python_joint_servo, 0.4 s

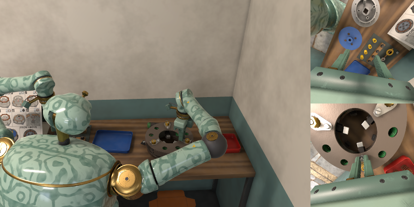R joints 139 58 -115 98 -109 110 -79, 541 -344 115, 0 0 -100, 98 -18 0, 10. L joints 139 53 -81 131 -98 127 -12, 358 200 205, 0 0 -100, 77 64 0, 66. Torso joints 169. Base. Camera -513 -494 991, 81 22 -55, 27 -96 2
right.servo_j([2.423, 1.012, -2.008, 1.707, -1.899, 1.917, -1.372])
right.gripper.move(0.010)
left.servo_j([2.418, 0.931, -1.419, 2.291, -1.712, 2.214, -0.206])
left.gripper.move(0.066)
torso.move(0.169)
base.move(0.000, 0.000, 0.000)

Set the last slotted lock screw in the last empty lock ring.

right.servo_j([2.416, 1.013, -2.007, 1.709, -1.900, 1.909, -1.367])
right.gripper.move(0.007)
